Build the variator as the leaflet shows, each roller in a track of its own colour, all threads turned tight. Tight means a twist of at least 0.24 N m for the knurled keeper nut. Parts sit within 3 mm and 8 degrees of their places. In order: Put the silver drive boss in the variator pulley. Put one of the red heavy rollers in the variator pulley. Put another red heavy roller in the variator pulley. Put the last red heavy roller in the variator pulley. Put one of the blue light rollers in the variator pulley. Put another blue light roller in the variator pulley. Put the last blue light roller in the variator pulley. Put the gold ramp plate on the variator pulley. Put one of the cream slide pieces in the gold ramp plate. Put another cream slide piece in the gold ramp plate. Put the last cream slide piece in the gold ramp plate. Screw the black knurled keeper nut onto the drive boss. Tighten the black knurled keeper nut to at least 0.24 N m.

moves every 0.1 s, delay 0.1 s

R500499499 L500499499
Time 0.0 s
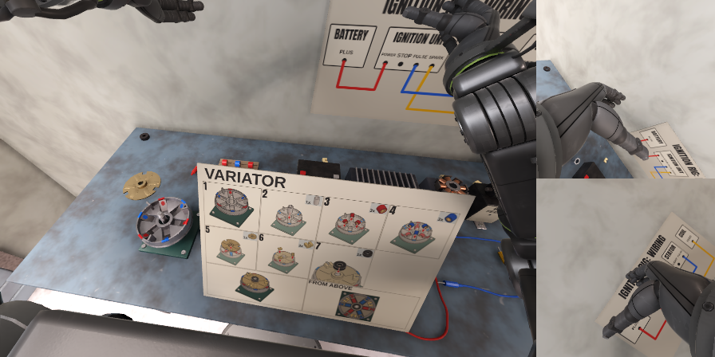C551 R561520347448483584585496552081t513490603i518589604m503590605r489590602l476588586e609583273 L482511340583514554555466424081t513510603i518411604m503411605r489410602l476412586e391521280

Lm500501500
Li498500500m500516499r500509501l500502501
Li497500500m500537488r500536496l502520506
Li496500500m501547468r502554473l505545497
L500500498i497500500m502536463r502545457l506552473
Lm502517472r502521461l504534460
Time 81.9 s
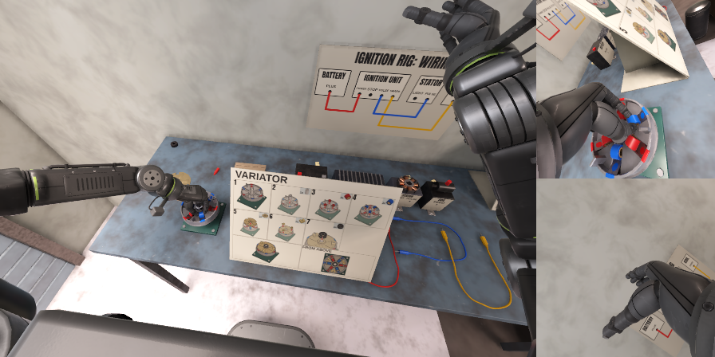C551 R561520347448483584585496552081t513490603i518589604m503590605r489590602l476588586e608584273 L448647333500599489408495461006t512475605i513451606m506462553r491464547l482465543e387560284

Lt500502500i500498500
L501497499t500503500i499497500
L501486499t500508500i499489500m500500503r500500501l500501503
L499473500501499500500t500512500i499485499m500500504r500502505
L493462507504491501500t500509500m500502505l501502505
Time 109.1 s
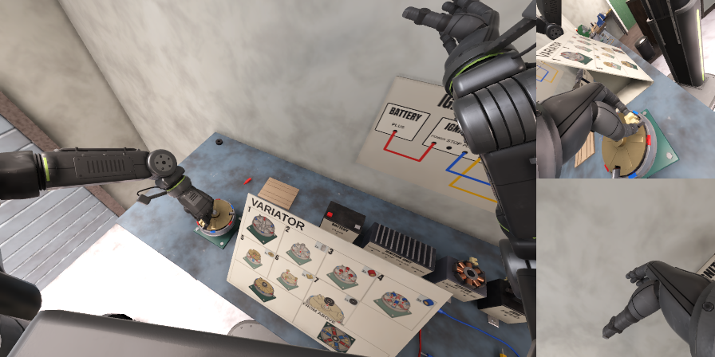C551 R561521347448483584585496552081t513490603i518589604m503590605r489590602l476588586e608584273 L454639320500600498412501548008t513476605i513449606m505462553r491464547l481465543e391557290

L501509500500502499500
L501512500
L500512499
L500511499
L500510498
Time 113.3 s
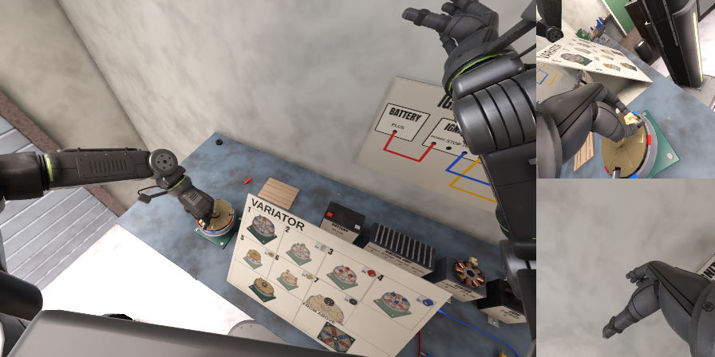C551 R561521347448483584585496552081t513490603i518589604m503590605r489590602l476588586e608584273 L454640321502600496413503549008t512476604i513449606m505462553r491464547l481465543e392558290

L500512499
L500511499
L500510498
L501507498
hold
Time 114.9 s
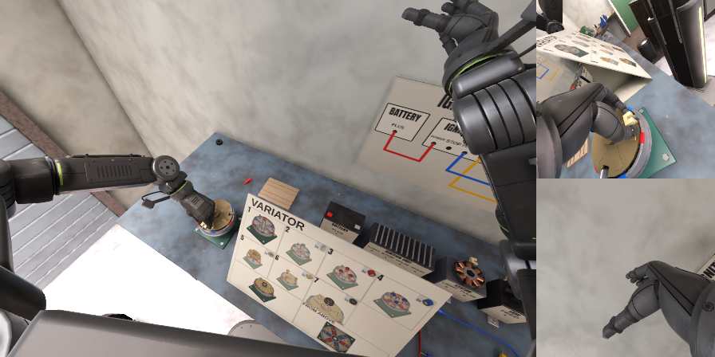C551 R561521347448483584585496552081t513490603i518589604m503590605r489590602l476588586e608584273 L454645321502600495412505547012t512478604i513446606m505462553r491464547l481465543e393561291

L501471499501500500500t501506500i500495499m500501503r500501503l500501503
L501453499505500500500t501503500m500501506r500502506l501502504
L501440498508500500500t500499501i500499500m500501506l501500502
L500431497511500500500t500498500m500500505r500500503l500500501
L500427496514499500500m500500504r500500502l500500501e480474470
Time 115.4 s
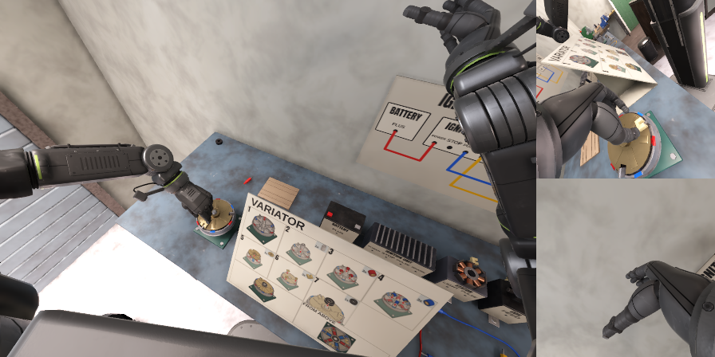C551 R561520347448483584585496552081t513490603i518589604m503590605r489590602l476588586e608584273 L454632321502600499412503547018t513483604i513440605m505464558r491466552l482467547e389554287

L500425496515500500500m500500502
L500424496516500500500m500500501r500500502l500500501
L501424496516500500500l500500501
L500426497516500500500l500500501
L500435497514500501500l501500501
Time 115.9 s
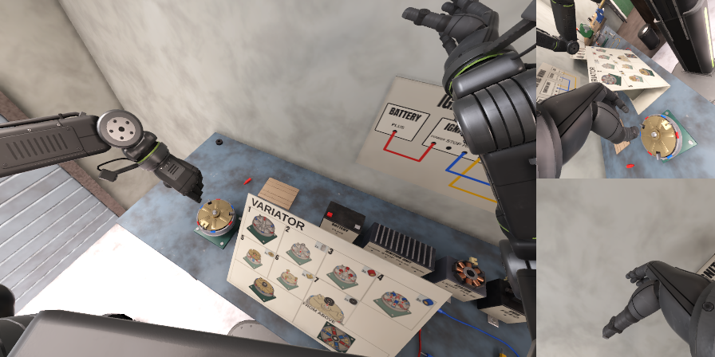C551 R561521347448483584585496552081t513490603i518589604m503590605r489590602l476588586e608584273 L454601321502598522411492545017t513481604i513440606m505464562r491466555l481466548e380546273

L500447497512500501500
L500466497l501500501
L500482498504500500500
hold
Ll500501501
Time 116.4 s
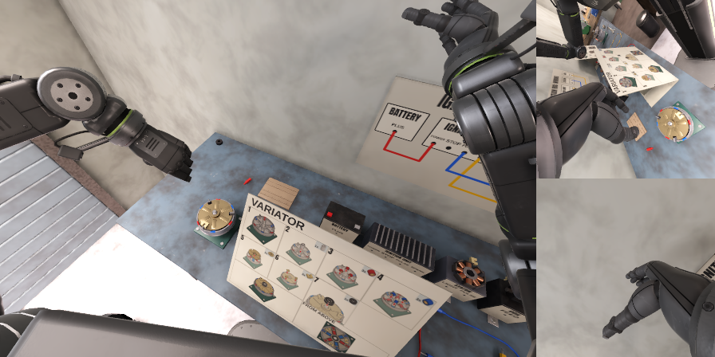C551 R561521347448483584585496552081t513490603i518589604m503590605r489590602l476588586e608584273 L454584321501594534411485544017t513481604i513440606m505464562r491466555l482467550e379544270

hold
L501499499
hold
B499496497
B498488490
B496479482
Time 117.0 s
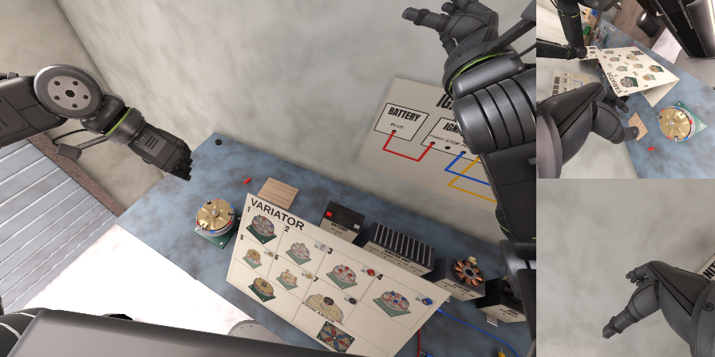C551 R561521347448483584585496552081t513490603i518589604m503590605r489590602l476588586e610584273 L455584321502594534411486544017t513481604i513440606m505464562r491466555l482467550e381544269

B494471475
B491464469
B490456463
B488450457
B487445453
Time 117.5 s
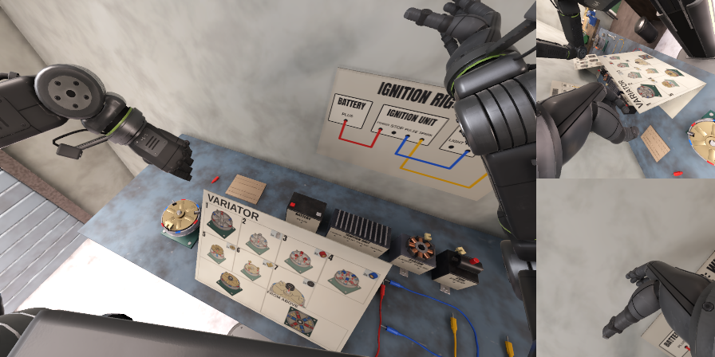C551 R561521347448483584585496552081t513490603i518589604m503590605r489590602l476588586e609584272 L455584320502594534411486544017t513481604i513440606m505464562r491466555l482467550e380544269

B485440449
B485436445
B484434443
B483433442
L500499498 B482432441
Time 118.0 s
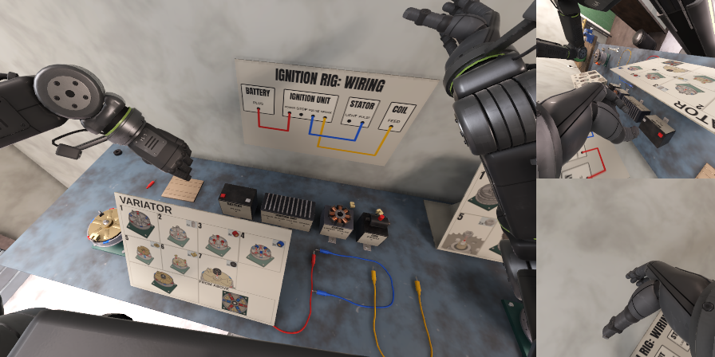C551 R561521347448483584585496552081t513490603i518589604m503590605r489590602l476588586e608584272 L454584320501594534411485544017t513481604i513440606m505464562r491466555l482467550e379544269

B483433442
B484435444
B485438447
B486441450
B487446454
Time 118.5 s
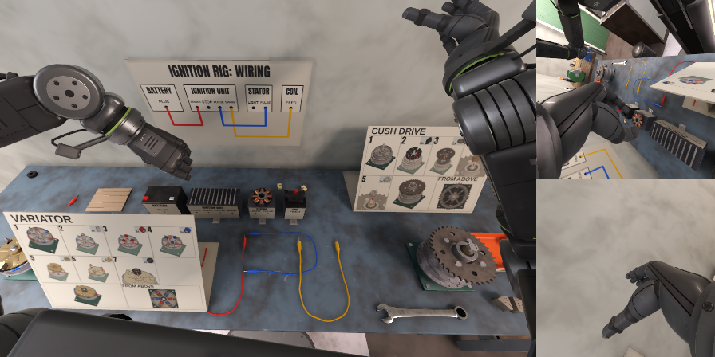C551 R560521347448483584585496552081t513490603i518589604m503590605r489590602l476588586e608584273 L454584321501594534411485544017t513481604i513440606m505464562r491466555l482467550e378544269

B489453459
B491460465
B493467472
B494474478
B496483485
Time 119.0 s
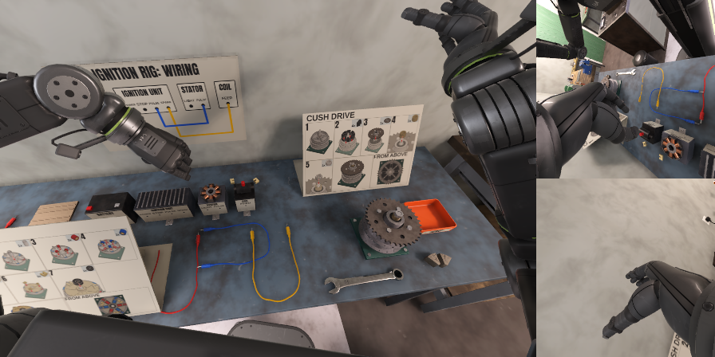C551 R560521347448483583585496552081t513490603i518589604m503590605r489590602l476588586e607584273 L454584321501594534411485544017t513481604i513440606m505464562r491466555l482467550e378544270

B498492493
hold
hold
hold
hold
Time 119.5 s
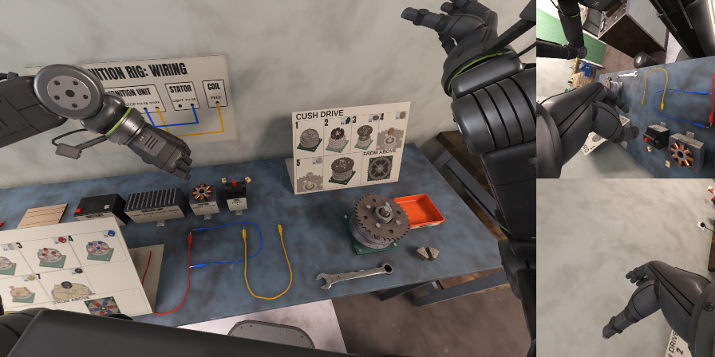C551 R561521347448483584585496552081t513490603i518589604m503590605r489590602l476588586e609584273 L454584321502594534411486544017t513481604i513440606m505464562r491466555l482467550e380544270

hold
hold
hold
hold
L502498504499493498500i500499500
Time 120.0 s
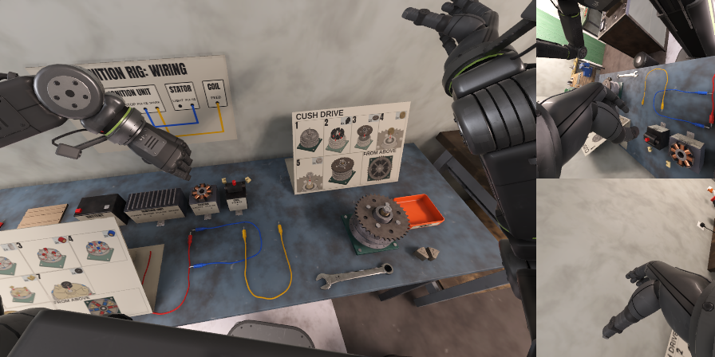C551 R561521347448483584585496552081t513490603i518589604m503590605r489590602l476588586e608584273 L454584321501594534411485544017t513481604i513440606m505464562r491466555l482467550e379544270

L505495510498486495500
L509493518497476492500
L512491523496469490500
L514491527495464489500
L514490529495461488500
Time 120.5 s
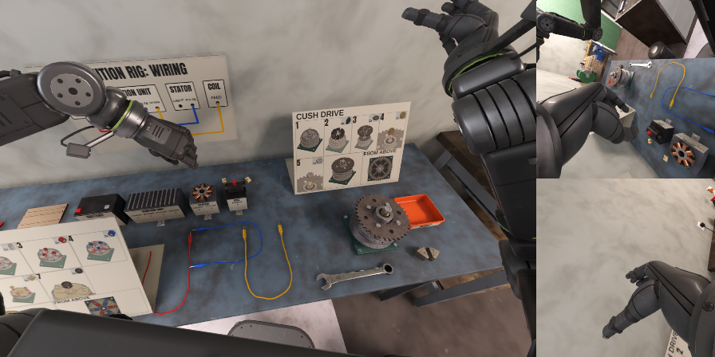C551 R561521347448483584585496552081t513490603i518589604m503590605r489590602l476588586e608584273 L457582328500595530401496515017t513481604i513439606m505464562r491466555l482467550e380543271

L515491530495460488500
L515491530495460488500
L515492530495459489500e509489515
L515493530495459489500
L515494530496459490500
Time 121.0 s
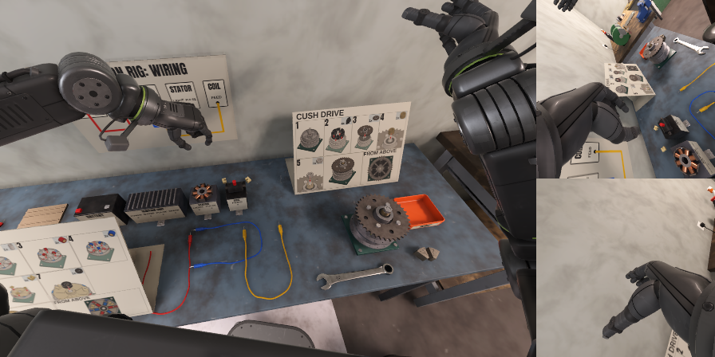C551 R561521347448483584585496552081t513490603i518589604m503590605r489590602l476588586e608584273 L463579340500597522408509461017t513481604i513439606m505464562r491466555l482467550e383541276

L515495530496459491500
L515496530496458492500
L515498530496458492500
L516503530496458493500
L516508530496458493500e533490536
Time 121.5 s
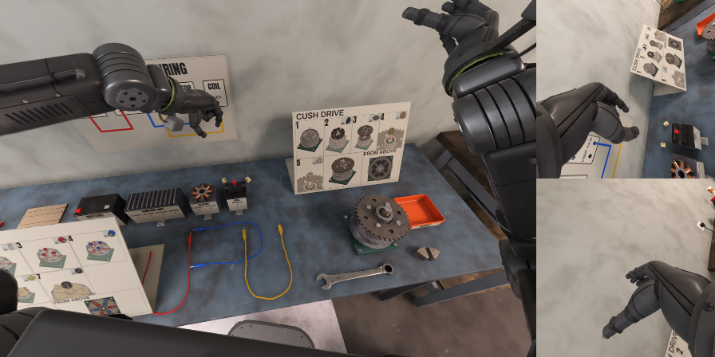C551 R561521347448483584585496552081t513490603i518589604m503590605r489590602l476588586e608584273 L468578352500599515444513418017t513481604i513439606m505464562r491466555l482467550e390536287

L516517530496458494500e538492538
L515527530496458495500
L514542529496459496500
L513555528497461497500
L512567525497465498500
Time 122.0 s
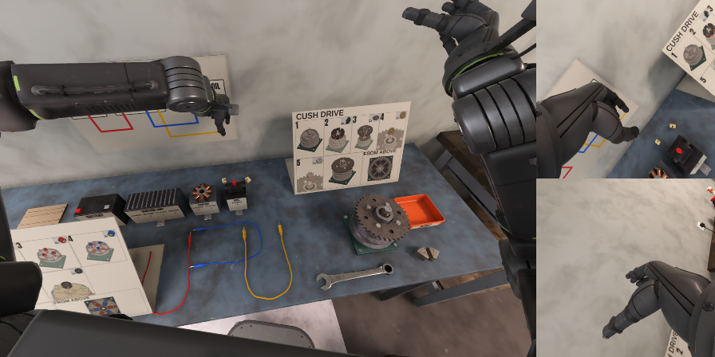C551 R561521347448483584585496552081t513490603i518589604m503590605r489590602l476588586e608584273 L474590364501600508497508400017t513481604i513439606m505464562r491466555l482467550e405537302

L511574521498469498500e547532532
L510577519498472499500
L509578518498473499500
L508578518498473500500
L508579517498474500500e552549514
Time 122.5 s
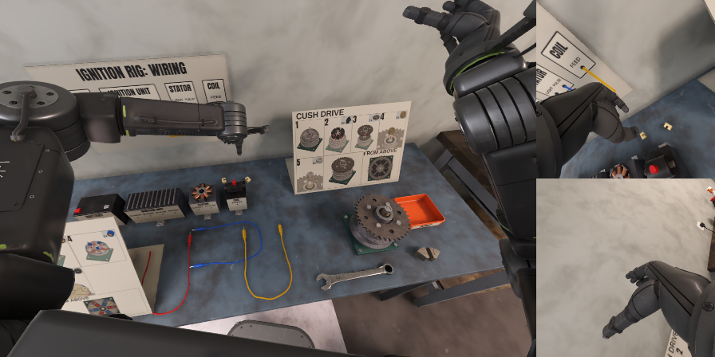C551 R561520347448483584585496552081t513490603i518589604m503590605r489590602l476588586e608584273 L478619372500600503536503407017t513481604i513439606m505464562r491466555l482467550e423551313

L508578516498475500500e555550509
L507575514498477500500e557550504
L506566511499480500500e553547499
L505556508499485500500
L503540504500491500500
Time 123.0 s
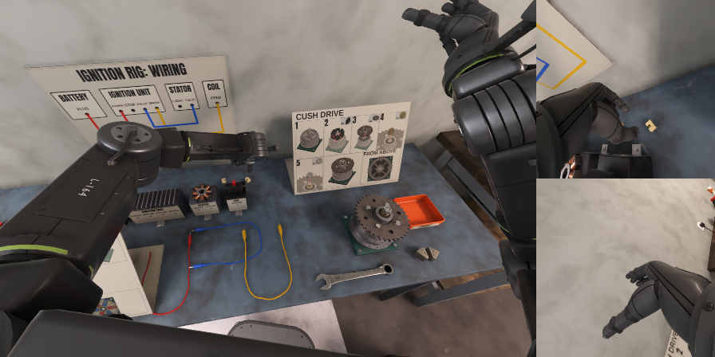C551 R560521347448483584585496552081t513490603i518589604m503590605r489590602l476588586e608584272 L480648378500600500562500422017t513481604i513439606m505464562r491466555l482467550e443569315

L501528501500495500500
hold
hold
L499502499
hold
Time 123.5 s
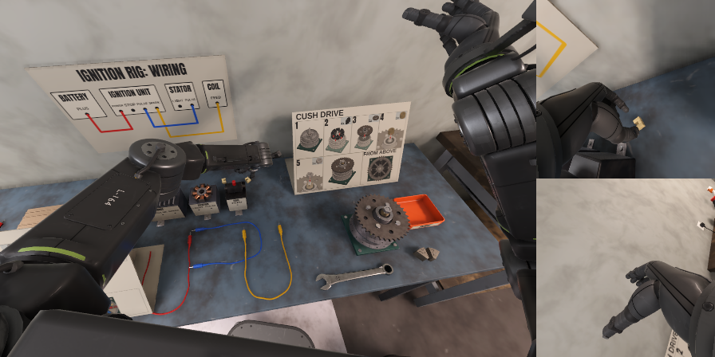C551 R561521346448483584585496552081t513490603i518589604m503590605r489590602l476588586e608584273 L481655379500600499565500424017t513481604i513439606m505464562r491466555l482467550e448575314

hold
hold
L498508499501499500500
L497515499501498500500
L497519499
L498517499
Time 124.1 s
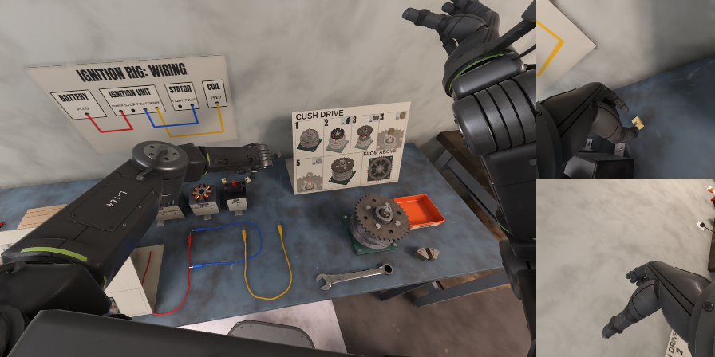C551 R561521347448483584585496552081t513490603i518589604m503590605r489590602l476588586e608584273 L480658379500600500566500425017t513481604i513439606m505464562r491466555l482467550e450578313

L499513499
L499509498
L499505498
hold
hold
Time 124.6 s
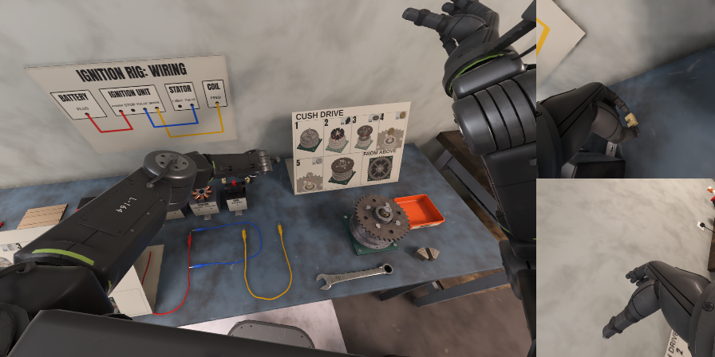C551 R561521347448483584585496552081t513490603i518589604m503590605r489590602l476588586e608584273 L480663379500600500567500425017t513481604i513439606m505464562r491466555l482467550e452580311

hold
hold
L499499499500499500500t500496501i500506500
L500500498
Lt500496500i500506500
Lt499495500i500506500
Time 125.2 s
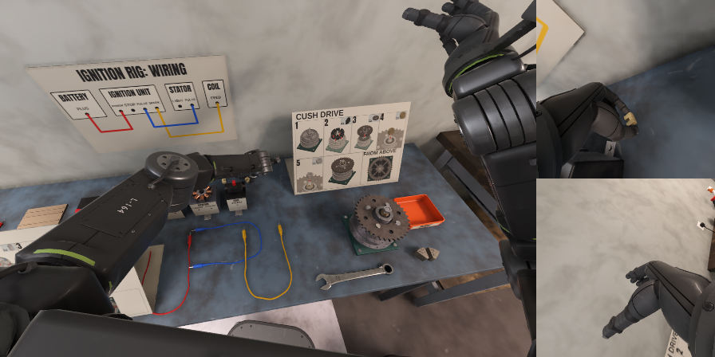C551 R561521347448483584585496552081t513490603i518589604m503590605r489590602l476588586e608584273 L480663379500600500567500426011t513478605i513444606m506464562r491466555l482467550e453581311

Lt499495500i500506500
Li501506500
Lt501496498i501505498
L499497499t501492497i501509497m500500498r500500498l501500498
L499485499502500499500t502487496i502512495m500500497
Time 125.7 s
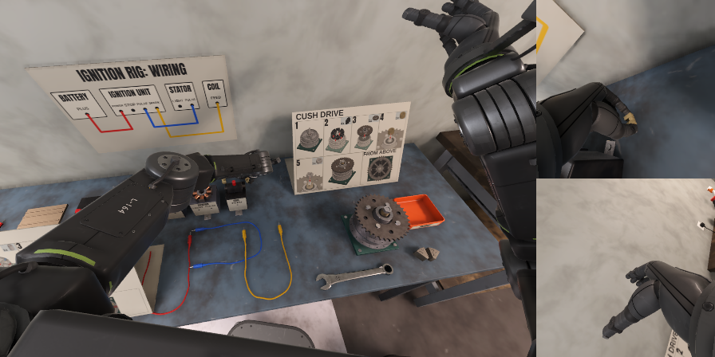C551 R561521347448483584585496552081t513490603i518589604m503590605r489590602l476588586e608584273 L481663379500600500567500426008t513476605i513448606m506464562r491466555l482468550e453581311

L499468498504500499500r500500497e480478509
L498448497511500497500i502512496m500500497l501500498e464465512
L498433496517500496500m500500497r500500498e458457511
L498423495524500494500r500500498l501500498e458449509
L498420495527500493500e462449505
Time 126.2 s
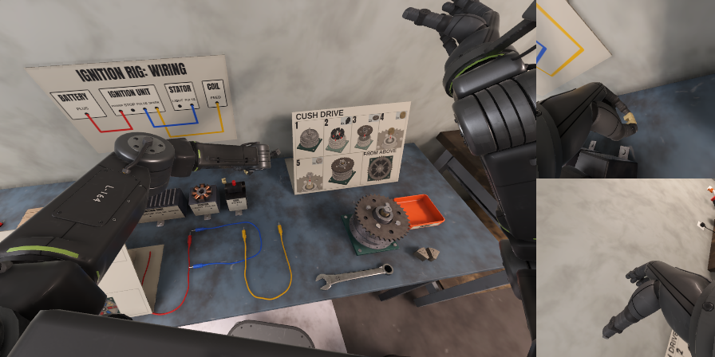C551 R561521346448483583585496552081t513490603i518589604m503590605r489590602l476588586e608584272 L481644379503599516567510427007t513476604i513448605m506464557r491466552l483467547e440568315

L498427495526500494500m500500497r500500498l500500498e470458502
L498440495522500495500e477470499
L499460497515500496500r500500498l500500498e487482499
L500478498
Lm500499499r500499498l500499499
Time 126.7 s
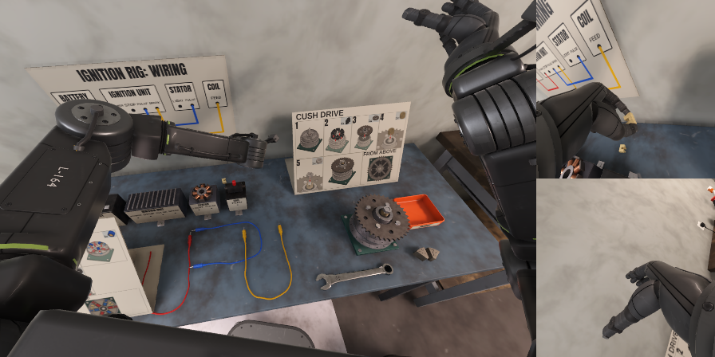C551 R561521347448483584585496552081t513490603i518589604m503590605r489590602l476588586e608584273 L480623379510590542569525432007t513476604i513448605m506464554r492466549l482467544e431556315

hold
hold
hold
Lr500499499l500499499 B501502503
B502507511
B504514524
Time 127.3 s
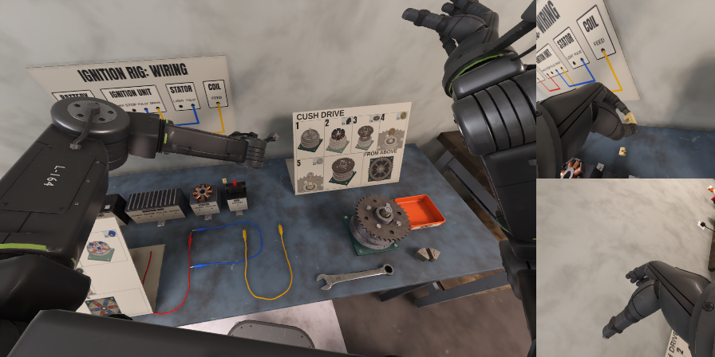C551 R560521347448482584585497552081t513490603i518589604m503590605r489590602l476588586e607584273 L480622379509590543569526432008t513476604i513448605m506463553r492465548l482466543e430555315

B506521537
B508528549
B509535559
B511540567
B511543573
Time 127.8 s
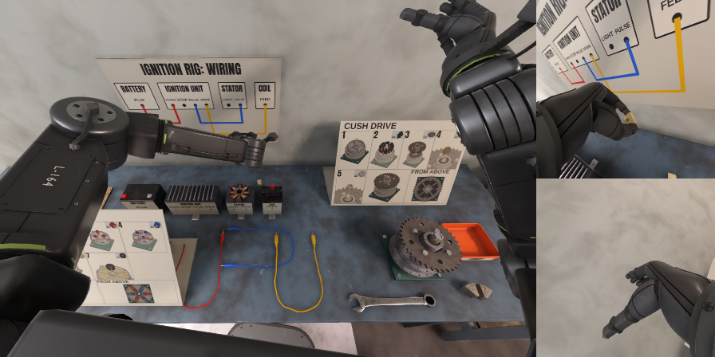C551 R560521347448483584585496552081t513490603i518589604m503590605r489590602l476588586e607584273 L480622379510590543569525432008t513476604i513448605m506463553r492465547l482465543e430555315

B511545577
B511546579
B511545578
B511543575
B511540569
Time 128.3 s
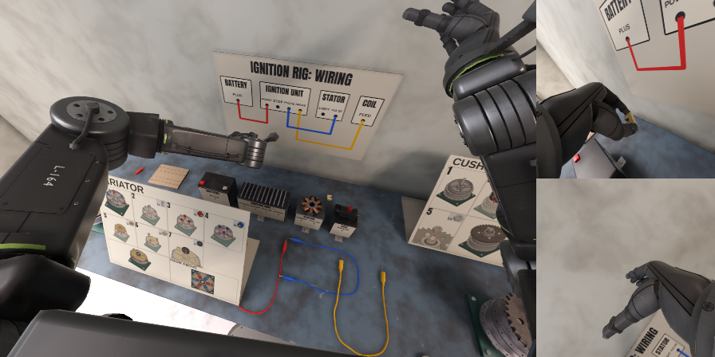C551 R561521346448483584585496552081t513490603i518589604m503590605r489590602l476588586e609584272 L481622378510590543569525432008t513476604i513448605m506463553r492465547l482465543e431555314

B510536561
B508530552
B506524541
L502498497 B505517529
B503509515
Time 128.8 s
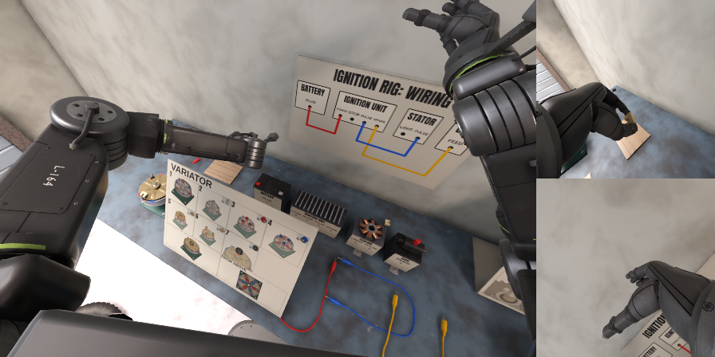C551 R561521346448483584585496552081t513490603i518589604m503590605r489590602l476588586e609584272 L481622378510590543569525432008t513476604i513448605m506463553r492465547l482465543e432555315

hold
hold
hold
hold
hold
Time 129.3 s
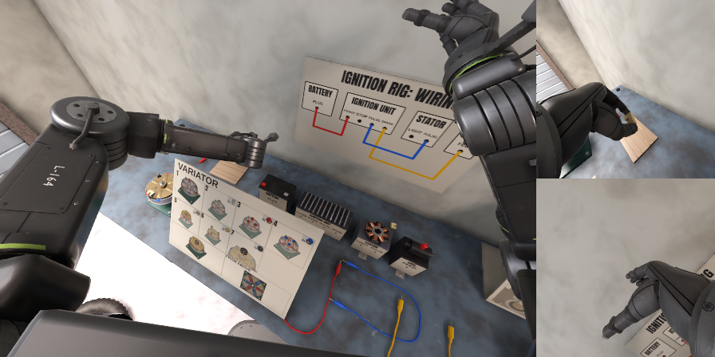C551 R560521347448483584585496552081t513490603i518589604m503590605r489590602l476588586e607584273 L480622379510590543569525432008t513476604i513448605m506463553r492465547l482465543e430555315

hold
hold
hold
Lt502487496m500500499r500499499l500499500
hold
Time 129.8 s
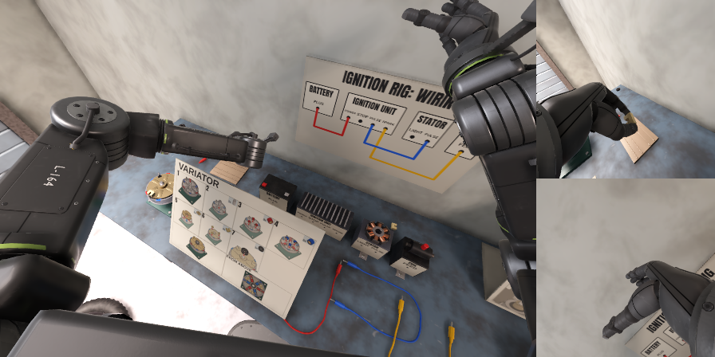C551 R561521347448483584585496552081t513490603i518589604m503590605r489590602l476588586e608584273 L480622379510590543569525432008t513476604i513448605m506463553r492465547l482465543e431555315

hold
hold
L488493498499507503500
L476485497498514507500
L460477495496523512500
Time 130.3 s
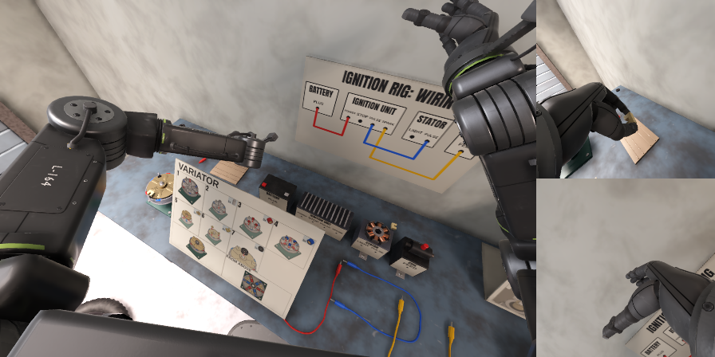C551 R561521347448483584585496552081t513490603i518589604m503590605r489590602l476588586e608584272 L478620378510590542564527428007t514475604i513448605m506463552r492464547l481465543e427553314

L448472494495530514500e439467474
L441472492494535516500e431471464
L438474491493538516500e429478455
L437479491492539515500e432491449
L437483492492540514500e439499447
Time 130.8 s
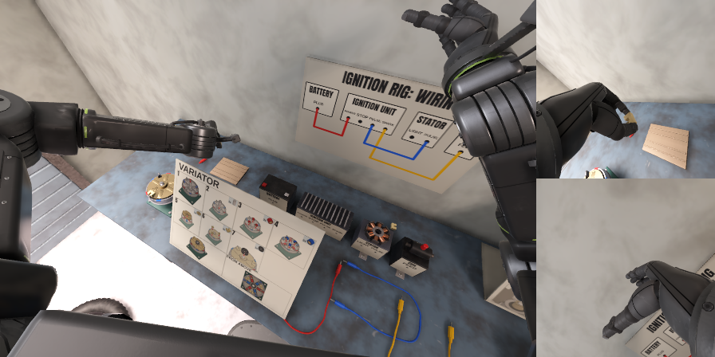C551 R561521347448483583585496552081t513490603i518589604m503590605r489590602l476588586e608584272 L456611376506595530519528406007t514475604i513448605m506463552r492464547l481465543e402544300

L436490492492541513500e451502451
L437496493492541511500e464500459
L442503494493538509500e476497469
L449507496495534506500e486501481
L453512497496531505500e491511489
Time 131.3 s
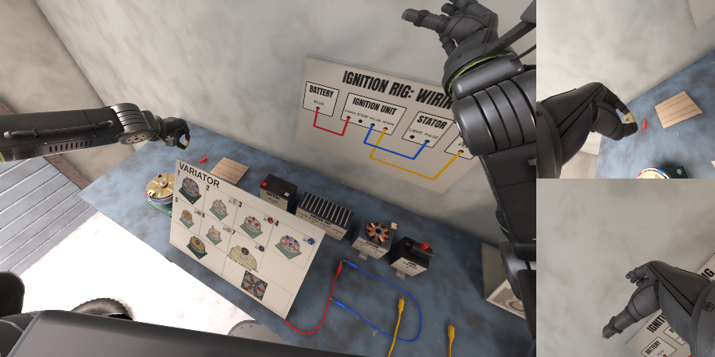C551 R561521347448483584585496552081t513490603i518589604m503590605r489590602l476588586e609584273 L433611372503599514465515408007t514475604i513448605m506463552r492464547l481465543e387543284

L452522497495531506500e494525494
L450531496494533505500
L449541494494535504500
L451548494494535502500
L459550494495531501500
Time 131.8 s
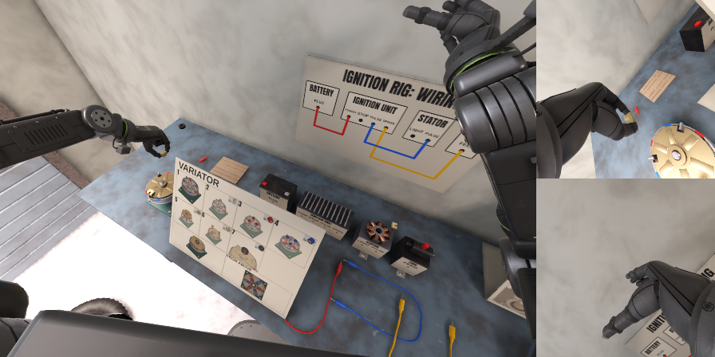C551 R561520347448483584585496552081t513490603i518589604m503590605r489590602l476588586e608584273 L414621371500600505432504427007t514475604i513448605m506463552r492464547l481465543e386551283

L468548495496524501500
L480538496498516501500
L489527496499509501500
L495516497
hold
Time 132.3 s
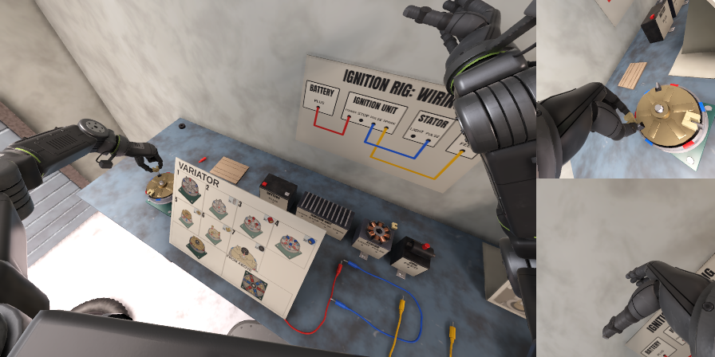C551 R561520347448483584585496552081t513490603i518589604m503590605r489590602l476588586e608584273 L404637369501600500415501448007t514475604i513448605m506463552r492464547l481465543e395564292

Lt500488496
hold
hold
hold
hold
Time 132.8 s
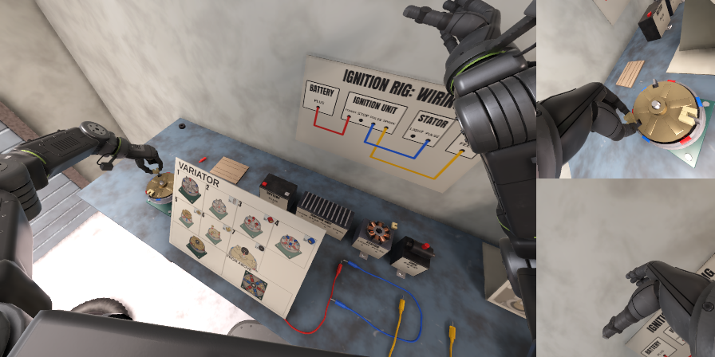C551 R561520347448483584585496552081t513490603i518589604m503590605r489590602l476588586e608584273 L403639369500600500414500449007t513475604i513448605m506463552r492464547l481465543e396566293

L502498498
hold
L502498499
hold
hold
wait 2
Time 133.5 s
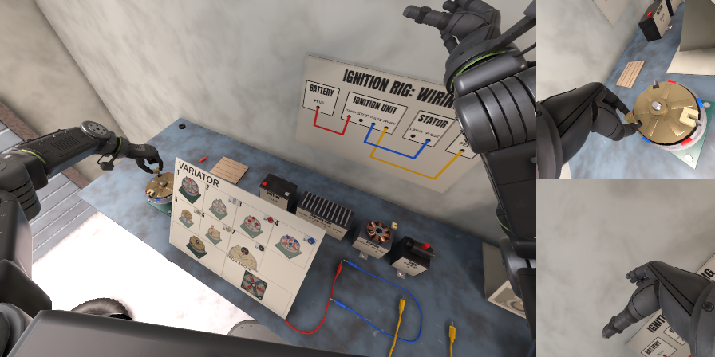C551 R561520347448483584585496552081t513490603i518589604m503590605r489590602l476588586e608584273 L403639369500600500414500449007t513475604i513448605m506463552r492464547l481465543e396566293

L501503497501501500500
L501506497502501499500
L501508497
L501508498
L501507498501500500500
L501506499
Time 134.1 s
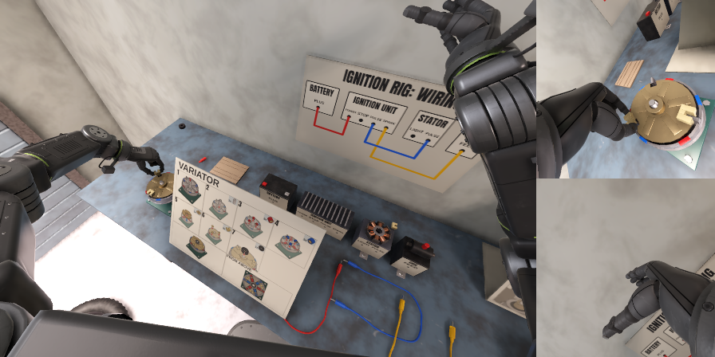C551 R561520347448483584585496552081t513490603i518589604m503590605r489590602l476588586e608584273 L404642369501600502414502449007t513475604i513448605m506463552r492464547l481465543e396568293

L501504499
L501502499
L501501499
hold
L502500499
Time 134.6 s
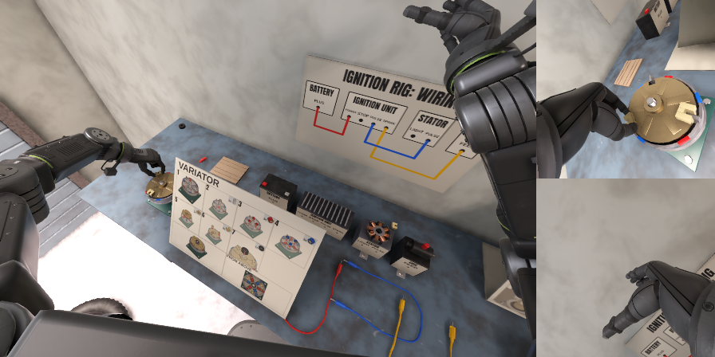C551 R561520347448483584585496552081t513490603i518589604m503590605r489590602l476588586e608584273 L404643369501600502414502449007t513475604i513448605m506463552r492464547l481465543e397569293

hold
hold
hold
hold
hold
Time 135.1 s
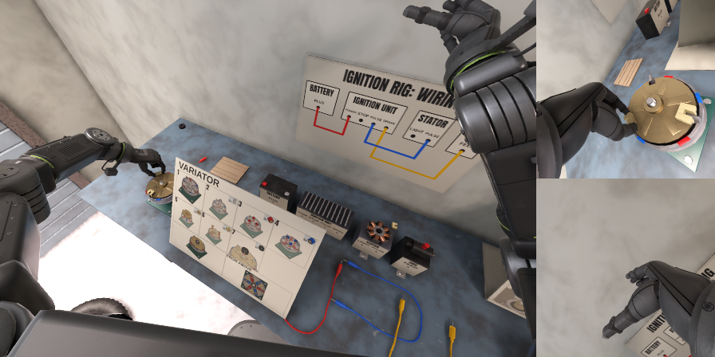C551 R561520347448483584585496552081t513490603i518589604m503590605r489590602l476588586e608584273 L404643369501600502414502449008t513476604i513448605m506463552r492464547l481465543e397569293

hold
L502500499
hold
hold
L502500499
hold
hold
L502499499
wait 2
L501499499t500494499i501506499
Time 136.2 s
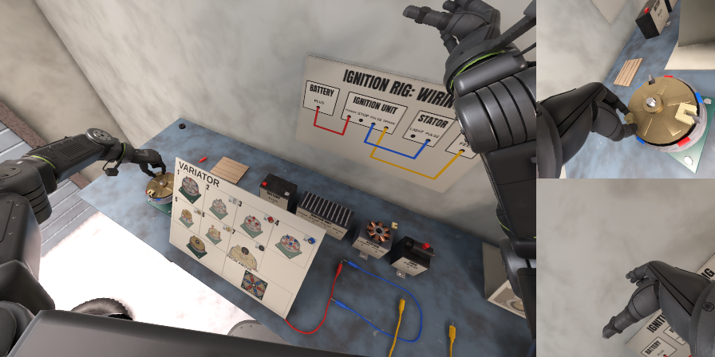C551 R561520347448483584585496552081t513490603i518589604m503590605r489590602l476588586e609584273 L404644369501600502414502449008t513476604i513449605m506463552r492464547l481465543e398569293

L500499498t500499500i500499500
Lt500501500
Lt500501500i500498500
Lt500502500i500498500
L501498499t500503500i500497500
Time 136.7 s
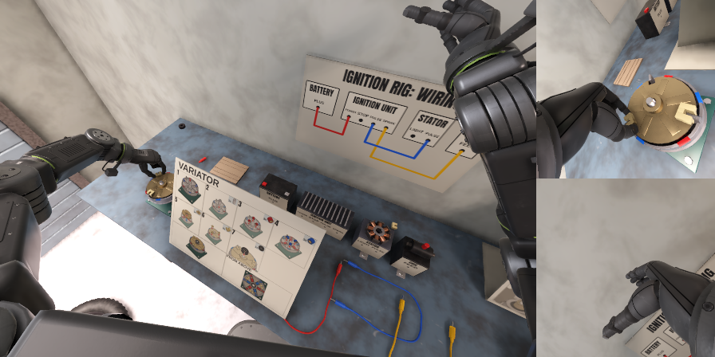C551 R561520347448483584585496552081t513490603i518589604m503590605r489590602l476588586e608584273 L404644369501600502414502449011t513478604i513446606m506463552r492464547l481465543e397569293

L501492499t500504500i500495500m500501504r500501503l501502502
L501487499t500502500m500501505l500501502
L500484498i500497500m500500505r500502506l500502505
L500485498m500500505l500501503
L501488498m499500505r500500503l500500501
